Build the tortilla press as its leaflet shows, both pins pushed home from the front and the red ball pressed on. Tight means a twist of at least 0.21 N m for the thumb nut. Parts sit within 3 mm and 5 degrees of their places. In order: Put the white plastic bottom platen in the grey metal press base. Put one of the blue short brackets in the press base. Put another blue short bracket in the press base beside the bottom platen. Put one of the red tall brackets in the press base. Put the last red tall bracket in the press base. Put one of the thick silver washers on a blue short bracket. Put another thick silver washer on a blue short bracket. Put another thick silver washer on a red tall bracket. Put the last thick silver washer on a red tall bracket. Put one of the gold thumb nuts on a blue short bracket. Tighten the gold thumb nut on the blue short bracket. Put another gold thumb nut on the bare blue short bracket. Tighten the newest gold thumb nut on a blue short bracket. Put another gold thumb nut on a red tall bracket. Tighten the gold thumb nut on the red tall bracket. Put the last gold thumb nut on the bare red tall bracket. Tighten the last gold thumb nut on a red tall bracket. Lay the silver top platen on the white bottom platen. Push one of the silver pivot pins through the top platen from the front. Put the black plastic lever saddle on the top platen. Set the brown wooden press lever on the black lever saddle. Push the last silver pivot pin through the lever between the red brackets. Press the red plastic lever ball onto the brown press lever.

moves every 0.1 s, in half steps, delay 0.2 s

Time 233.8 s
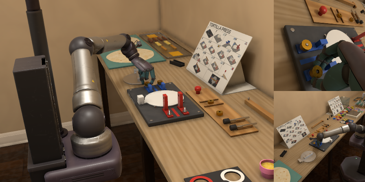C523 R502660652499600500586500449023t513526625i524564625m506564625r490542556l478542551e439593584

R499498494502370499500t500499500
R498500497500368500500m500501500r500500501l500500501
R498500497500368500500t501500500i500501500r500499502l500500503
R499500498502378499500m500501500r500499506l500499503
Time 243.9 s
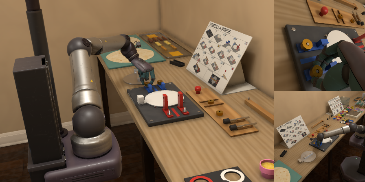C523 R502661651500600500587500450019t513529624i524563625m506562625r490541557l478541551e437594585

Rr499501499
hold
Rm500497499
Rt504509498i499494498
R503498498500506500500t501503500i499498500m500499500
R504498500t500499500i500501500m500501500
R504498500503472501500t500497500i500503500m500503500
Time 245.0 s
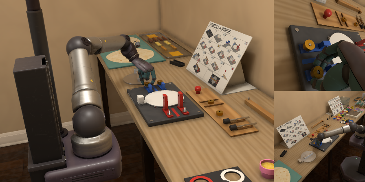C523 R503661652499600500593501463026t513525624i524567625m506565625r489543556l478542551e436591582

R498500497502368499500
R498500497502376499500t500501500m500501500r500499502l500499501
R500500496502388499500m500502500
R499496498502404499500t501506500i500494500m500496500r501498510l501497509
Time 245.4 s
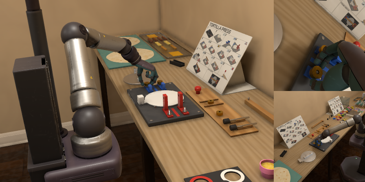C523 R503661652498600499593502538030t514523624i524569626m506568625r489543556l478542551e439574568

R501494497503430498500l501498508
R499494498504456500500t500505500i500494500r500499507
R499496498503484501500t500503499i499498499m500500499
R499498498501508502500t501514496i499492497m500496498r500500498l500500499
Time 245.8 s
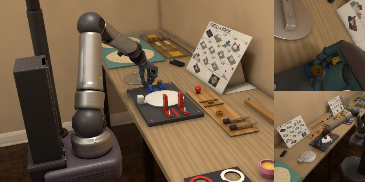C523 R503661652500600499555501583023t515527625i524565626m506565625r490540564l479539558e458565557

R499500498498542501500t502524491i498488495m500491496r500500497l501500497
R499498498500570500500t503528489i498485495m499489496r500500497
R499498498499594498500r500500497l501501497
R500496500501612497500r500500497
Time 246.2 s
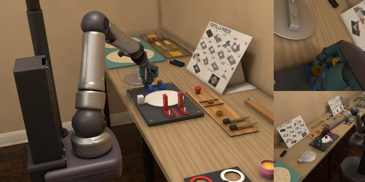C523 R503661651499600500555501583019t514530624i524564625m506563624r490540564l479539558e458565557

R502496499499624498500t505525490r500500497l500500498
R502496499501630497500t505523492i498487496m500493497r500500497l500500498
R502496499499632498500t505522492i498489496l500500498
R502496499499634498500t506520493i498490497m501495498r500501497l500501498
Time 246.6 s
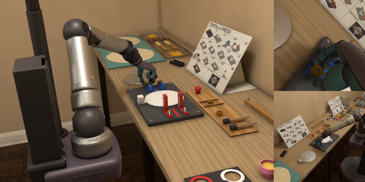C523 R502661651499600500593501537017t513530624i524563625m505562624r490540561l479540555e438574568

R502496499499616498500t503511497i499495498m500497499r500500499l500500499
R502496499499578498500t500501500i500499500m500499500r500500501l500500501
R503496498500520500500t500498500i500502500m499501500
R503496498500454500500t501497500i500504500m500503500
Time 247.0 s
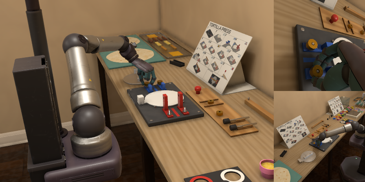C523 R502661652500600500593500462019t513529624i524563625m506562624r490540558l479540552e435591582

R502496496501404502500t502497500i500505500m500504500
R500498496500378500500m500503500
R500500496500370500500
R498500497500368500500
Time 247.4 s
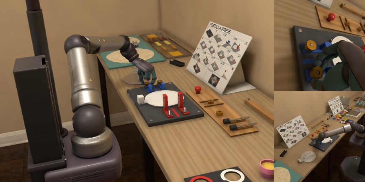C523 R503661652500600500596500472026t512525624i524567625m505565624r490540559l478540554e435588580

R498500497500372500500
R498500497502382499500t500499500r500500501l500499501
R499498498502394499500t502503500i500498500m501500501r500500506l500499506
R501496497503416501500t502505500i500496500m501498501r500500506
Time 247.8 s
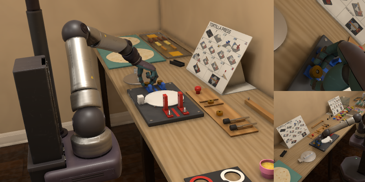C523 R503661652499600499588501547029t513524624i524569625m505567624r490540559l478540554e441572566

R502494499503444501500i500496500m501497501
R501494497503472501500t501504500i500496500m500496500
R499496498502494499500t501509498i499496499m500497499l501500499
R499498498500524500500t502524492i498490497m499491496r500500498l501500497
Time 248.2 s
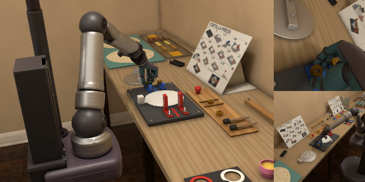C523 R503661651500600499552501585023t515527624i524566625m506565625r490540565l478539559e460565556

R499500498500556500500t504534486i497484494m499486493r500500497
R499498498500582500500t504530488i498486495m499488494l501500497
R500496500500604500500i498484495m500488495r500500497l501501497
R500496500499620498500t504528489i498485495r500500497
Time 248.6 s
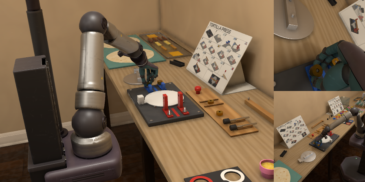C523 R503661651499600499559501581018t514530624i524564625m506562624r490540564l479539557e456565558

R500496500501630497500t504526490i498487495m500490496l500500498e401594584
R500496500500632496500t504524492i498489497m500492497r500500497l500500498
R502496499501634497500t505521493i498491497m500493497l500500498
R502496499499628498500t505518495i498492498m500494498r500501497l500501498
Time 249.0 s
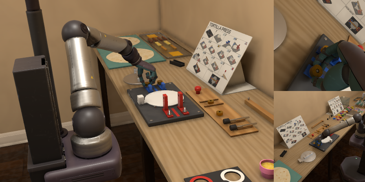C523 R502661651498600500596502528018t513530624i524563625m506562624r491540560l479540554e437576569

R502496499499594498500t505516496i499493498m500495498
R502498499497552499500t505514496i499494498m500496498r499501499l500501499
Rt505513496r499501499l500501499
Ri499494498
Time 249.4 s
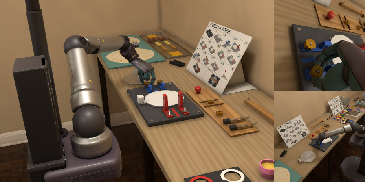C523 R502661652500600500590500457019t512529624i524563625m506562625r491541557l479540552e435593583

Rt505516496i499493498m500494498r500502499
R499498498t506520494i498491497m500493497
hold
hold
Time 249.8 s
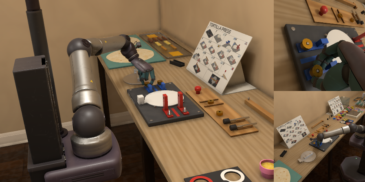C523 R502661651500600499586500450019t513529624i524564625m506563625r490542556l478541551e437595585

Rt504518494i499489497
Rt503517495i499490497m500493498
R503498498500504500500t502507498i499496499m500497499
R506496499502508499500t500499500i499501500m500501500
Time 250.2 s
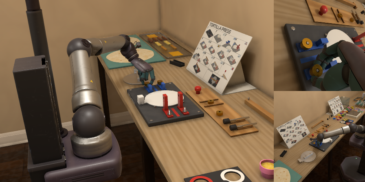C523 R502661651500600499586500450019t515530624i524565625m506563624r490543556l478541551e437595585

R507496500503478501500t500497500i500503500m500503500
R506496499503432501500t500496500i500505500m500505500
R503496498500392500500i500503500
R500498496500372500500
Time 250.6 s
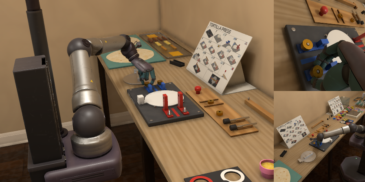C523 R502661652500600500589500454025t513526624i523567625m506565625r490543556l478541551e437595585

R498500497500368500500t501500500
R498500497502366499500
R500500496502374499500
R500498496502386499500r500499502l500499501
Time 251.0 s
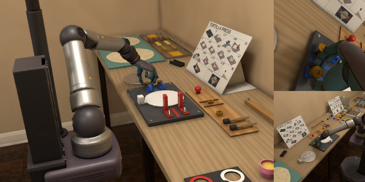C523 R503661652499600499597501525029t515524624i523569625m506568625r490543556l478541551e435579572

R499498498503400501500t500504500i501496500m500496500r500497510l500498509
R499496498503424501500t500505500
R501494497504450500500i500495500m500496500r500499507
R499494498502478499500i500499500m500499500
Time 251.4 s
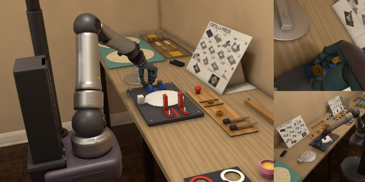C523 R502661652499600499561501580025t515526624i524567625m506566625r490540562l478539556e452566560

R499496498502500499500t501516496i499493498m500494498r500501499l501500499
R499500498500532500500t503529489i498486495m499488494r500500497l501500497
R499500498500562500500t504532486i498484494m499487493
R499498498500588500500t504530488m499487495r500500497l501500497
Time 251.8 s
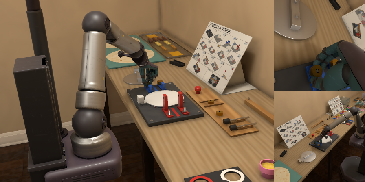C523 R503661652500600500550500587020t514529624i524564625m506563625r490540565l479539559e461564556

R500496500500606500500t505528489i497485495m500488496r500500497
R502496499500622500500t505527490i497486496m500489496r500500497l500500498
R502496499499630498500t505525491i498488496m500490496r500500497l500500498
R502496499499634498500t504522492i499490497m500493497r500500497l500500498
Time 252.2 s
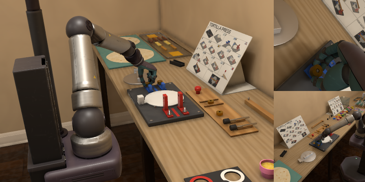C523 R502661651498600500590502543018t514530624i523563625m506561624r490540561l479539555e440573566

R502496499498634497500t504518494i499492498m500494498l500501498
R502498499499624498500t503512497i499495499m500496499l500500499
R502498499499590498500t501504499i500498499m500499499r500500501l500500501
R502498499500542500500t501499500i500501500m500501500
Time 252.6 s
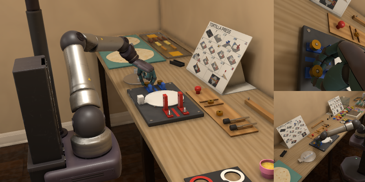C523 R502661651499600500597501476019t513529624i524563625m506562625r491540558l479540553e433585577

R503498498500474500500t501497500i500504500m500503500
R503496498500418500500t502495500i500506500m500505500r500500501
R501496497500382500500t503496500m500506500r500500503l500500502
R500498496500370500500t503498500r500501503
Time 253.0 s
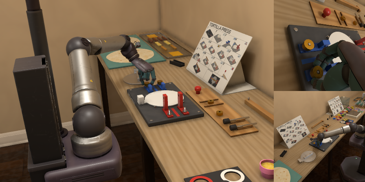C523 R503661652500600500592501460025t512525624i524566625m506564625r491540560l479540554e436593584

R498500497502368499500t501500500r499501503
R498502497502370499500t500501500r499501503l500500502
R498500497502380499500r500500502
R499498498502390499500r500500502l500500502
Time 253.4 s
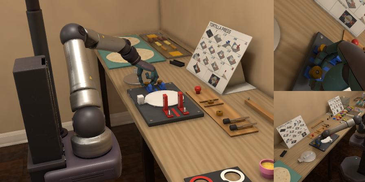C523 R503661652499600499594501534032t515523624i524569625m506569625r490540563l478540556e436577570

R499496498503410501500t500505500i500496500m501496500r500500502l501499502
R499494498503436501500
R501494497503464501500t500505500
R499494498502488499500t500501500i500496500m500496500
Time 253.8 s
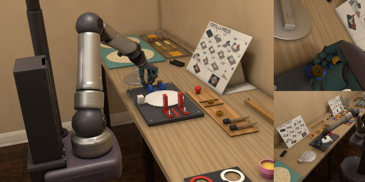C523 R503661652500600499557501582027t515526624i524568625m506568625r490540566l479539559e455566559

R499498498500516500500t500506499i499499500m499498500
R499500498500548500500t502521494i498492498m499492497r500500497l500501498
R499500498500574500500t504534486i497485495m499487494l501500497
R499498498500596500500t505534485i498484494m499486493r500500497l501500497
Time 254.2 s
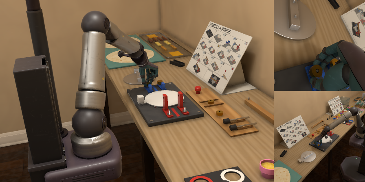C523 R503661652500600500553500585022t515527624i524565625m506564625r490541566l479539559e460565556

R500496500500614500500t505532486i498483494m500486494r500500497l501500498e371572573
R501496502501626497500t504530488m500487495r500500497l500500498
R501496502501632497500t504528489i498485495m500489496r500500497l500500498
R501496502501634497500t504526490i498488496m499490496r500500497l500500498
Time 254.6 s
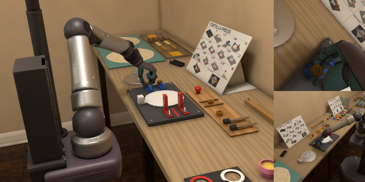C523 R502661651498600500590502543018t514530624i524564625m506562624r490540562l479539556e442571565

R503496501499634498500t506522493i498491498m500492497l500501498
R502496499499606498500t506518495i498493498m500494498r500501497l500501498
R503496498499564498500t506516496i499493498m500495498l500501498
Rt506513496i499495498m500496498
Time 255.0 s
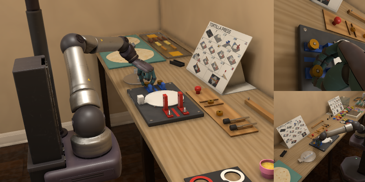C523 R502661652499600500594501467019t512529624i524563625m506563625r490540559l479540553e433589580

Rt506512497i499496499r500501499l500501499
Rt505511497m500497499
R501498497t505516496i499493498m500495498r499501499
Rt505518495i499492498m500494498r499501499l500501500
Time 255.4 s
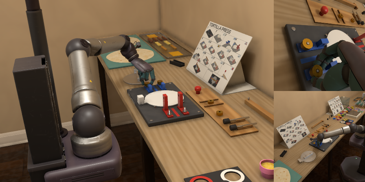C523 R502661651500600500587500450020t514529624i523564625m506563625r490541557l478541551e436595585

Rt505519494i499490497m500493497
R502498499r500501499
Rt503518495
R501498497
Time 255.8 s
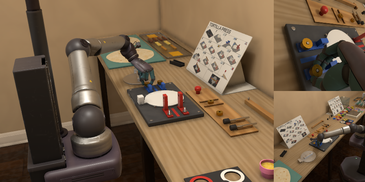C523 R502661651500600500587500450019t515530624i524564625m506562625r490543556l478542551e436595585

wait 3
R503498498500506500500t502512497i499493498m500496498
R507496500500504500500t501503500i500498500m500499500
R507496500500466500500t500499500i500502500m500502500
R504498500501420502500t501497500i500504500m500504500
R501498497501384502500t502497499i500506500m500505500
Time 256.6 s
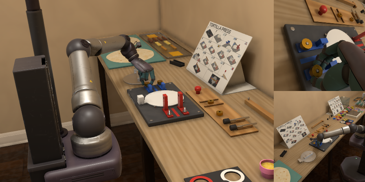C523 R502661652500600500586500449021t514527625i524564625m506563625r490543556l478542551e436596585

R500498496500372500500i500504500
R498498497502368499500
R498500497502368499500
R498500497502376499500
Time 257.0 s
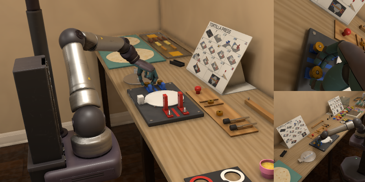C523 R503661652499600500599501511030t515524624i524569625m506568625r490543556l478542551e433582575

R498500497502388499500m500501500r500499504l501498502
R497496499502406499500t500505500i500495500m500496500r500497510l501497509
R499494498503432501500
R499494498503460501500i500495500
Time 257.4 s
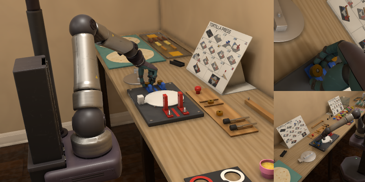C523 R503662651499600499568501574030t515524624i524570625m506568625r490542558l478541552e448568562

R499496498503486501500i499498500l500500501
R497498499502512499500t501517495i498491497m500493497r500501499l500500498
R497500499500544500500t503531488i498485495m499487494r500500497l501500497
R499500498500572500500t504535485i498483493m499486493
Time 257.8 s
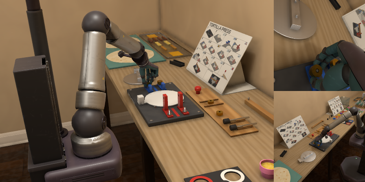C523 R503661652500600500549500587022t515527624i524565626m506564625r490540566l479539560e461565556

R499498498500596500500i498482494m499486494r500500497l501501497
R500496500500614500500t506532487i497483494m500487495r500500497
R500496500499626498500t506529488i497485495m500489496l500500498
R501496502501632497500t507526490i496487496m501492497r500500497l500500498
